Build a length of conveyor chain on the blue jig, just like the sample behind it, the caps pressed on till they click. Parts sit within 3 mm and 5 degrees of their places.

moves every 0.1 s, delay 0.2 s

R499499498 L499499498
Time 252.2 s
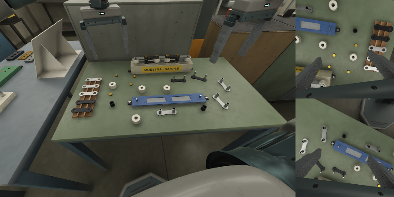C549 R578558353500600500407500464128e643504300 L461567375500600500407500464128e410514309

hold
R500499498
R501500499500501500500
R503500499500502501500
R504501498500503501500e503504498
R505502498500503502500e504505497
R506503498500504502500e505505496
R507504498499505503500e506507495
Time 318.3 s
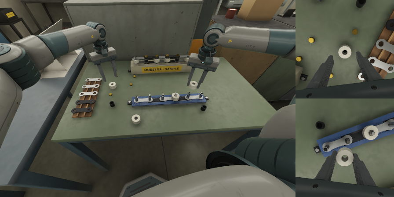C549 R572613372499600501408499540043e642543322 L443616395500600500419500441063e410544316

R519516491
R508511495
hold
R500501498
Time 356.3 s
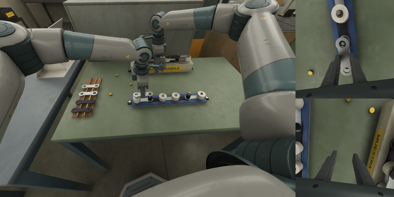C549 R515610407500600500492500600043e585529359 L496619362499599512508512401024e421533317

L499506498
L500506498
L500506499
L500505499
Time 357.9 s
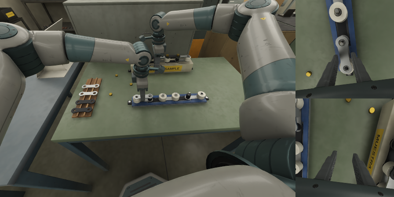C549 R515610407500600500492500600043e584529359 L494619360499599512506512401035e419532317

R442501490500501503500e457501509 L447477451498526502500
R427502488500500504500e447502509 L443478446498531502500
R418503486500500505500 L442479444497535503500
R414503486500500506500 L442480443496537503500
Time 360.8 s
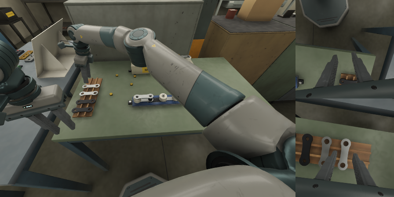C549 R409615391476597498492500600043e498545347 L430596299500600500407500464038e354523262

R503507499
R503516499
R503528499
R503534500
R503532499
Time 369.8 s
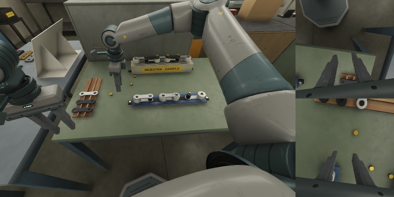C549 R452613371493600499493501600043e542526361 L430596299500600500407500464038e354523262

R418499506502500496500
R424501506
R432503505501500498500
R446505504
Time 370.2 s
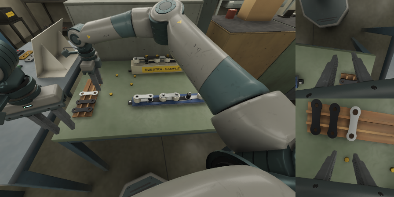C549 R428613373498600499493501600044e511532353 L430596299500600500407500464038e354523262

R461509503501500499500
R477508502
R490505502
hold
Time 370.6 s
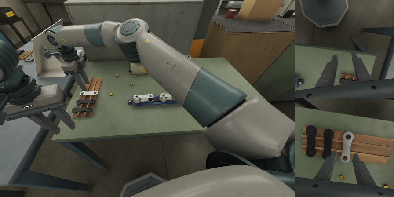C549 R412615374500600499493501600044e491540341 L430596299500600500407500464038e355523262

hold
hold
hold
hold
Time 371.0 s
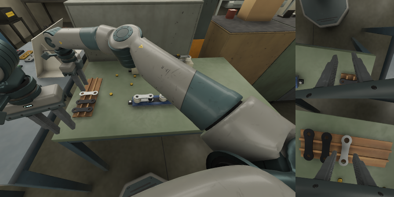C549 R411616375500600500493500600044e489541340 L430596299500600500407500464038e354523262

R502499499
R504499499
hold
R504499499
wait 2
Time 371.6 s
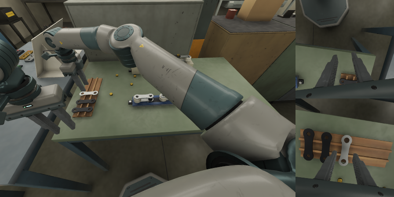C549 R411616375500600500493500600044e490541341 L430596299500600500407500464038e354523262

hold
R502507499
R502516499
R502527500
R501533500
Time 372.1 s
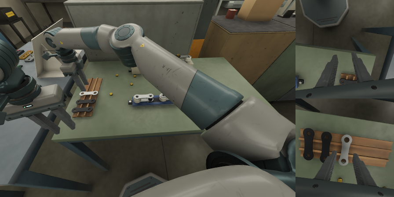C549 R411617375500600500493500600044e490542341 L430596299500600500407500464038e354523262

R501531499
R501524499
R502514499
R502506499501499500469
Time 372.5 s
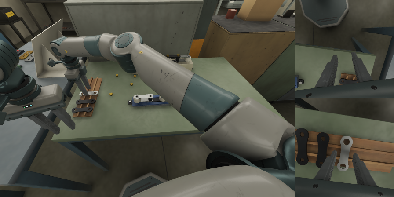C549 R411628375500600500493500600044e489549341 L430596299500600500407500464038e354523262

hold
hold
hold
R502498499
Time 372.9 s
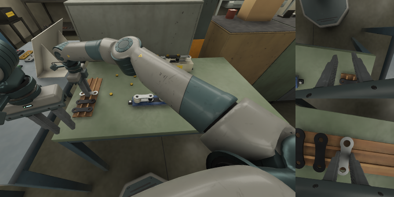C549 R411630375500600500492500600024e489550341 L430596299500600500407500464038e354523262

R502491499
R504482499
R510467499
R520457498
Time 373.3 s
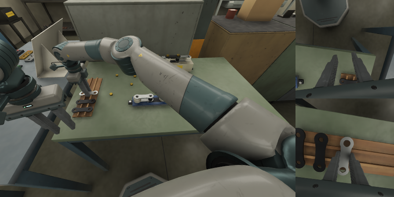C549 R411628375500600501492500600024e489548341 L430596299500600500407500464038e355523262

R538458497
R554466496e559460531
R568478496
R577488495
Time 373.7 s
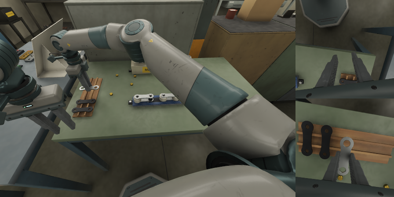C549 R421616375500600502492498600024e502536349 L430596299500600500407500464038e355523262

R582495495
R584498494
R585498494
R585499494499501500500
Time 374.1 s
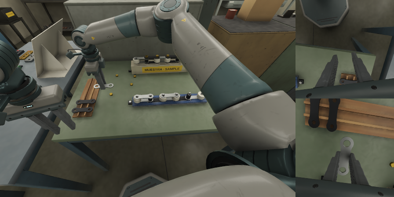C549 R449614373499600501492498600024e528527358 L430596299500600500407500464038e354523262

R585499495e579492507
R585499495e578493502
R585499495e577495497
R585499494499500499500e577498493
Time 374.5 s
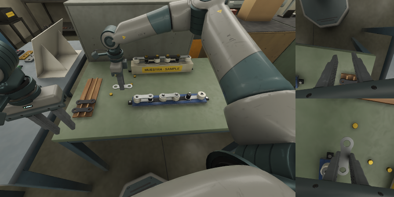C549 R477613372499600501493499600024e556523361 L430596299500600500407500464038e354523262

R585500494e578502489
R584499495e579503484
R584500495e577507480
R584500495e577509475
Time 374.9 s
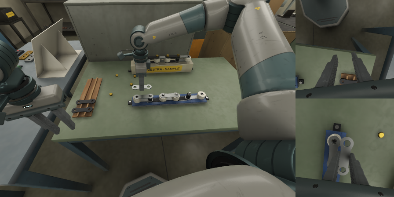C549 R504613371499600501492499600024e582522358 L430596299500600500407500464038e354523262

R584499495e575511470
R584499495e574514465
R584499495e573518460
R584500494e570523456
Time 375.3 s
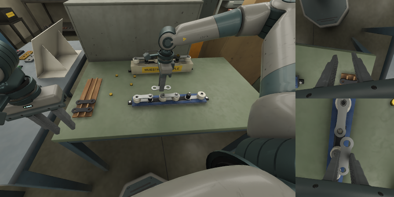C549 R531613369499600501492499600024e609525348 L430596299500600500407500464038e353523262

R582500494e567525452
R580501495e560528451
R570502496e548526456
R559505496e538524462
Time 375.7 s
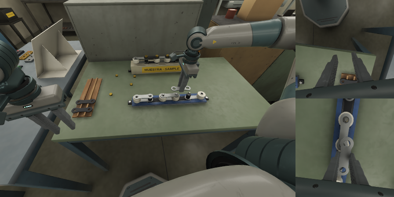C549 R555613368499600501492499600024e632534333 L430596299500600500407500464038e353523262

R542508497
R526510498
R512509498
R505505499
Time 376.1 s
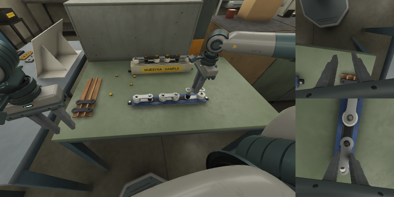C549 R570616368499600500492500600024e642541322 L429596299500600500407500464038e353523262

hold
hold
hold
hold
hold
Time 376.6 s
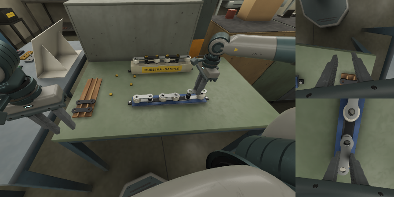C549 R572618368500600500492500600024e643542321 L430596299500600500407500464038e353523262

hold
R498498499
R497498499
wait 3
R499499498
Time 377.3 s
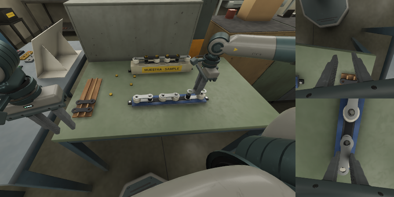C549 R571618368500600500493500600024e643541322 L430596299500600500407500464038e353523262

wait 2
R500500499
R500501499500501500500
R500503500
R500504499
R499505499e498504503
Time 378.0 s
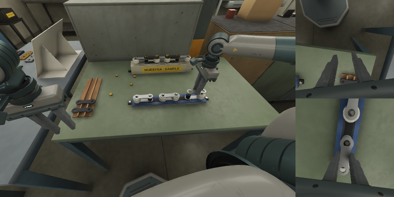C549 R571618368500600500493500600024e643542322 L430596299500600500407500464038e353523262

R499506499e498504503
R499506499e497505504
R500506499
R500506499
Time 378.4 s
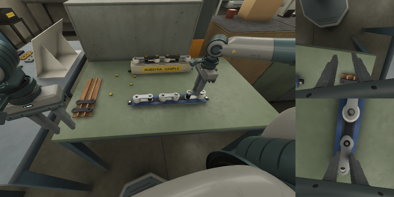C549 R571620368500600500493500600024e643543322 L430596299500600500407500464038e353523262

R500506498
R500505498
hold
hold
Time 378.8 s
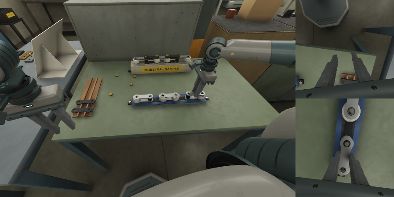C549 R571623368500600500493500600024e643544322 L430596299500600500407500464038e353523262

R499500499500500500511
hold
hold
hold
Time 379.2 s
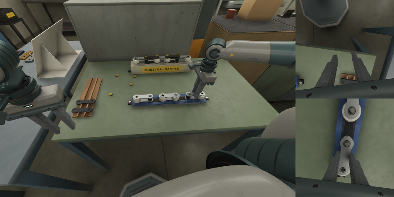C549 R571624368500600500493500600035e643544323 L430596299500600500407500464038e353523262

hold
R500493499
R499485499
R488477497
R472472494
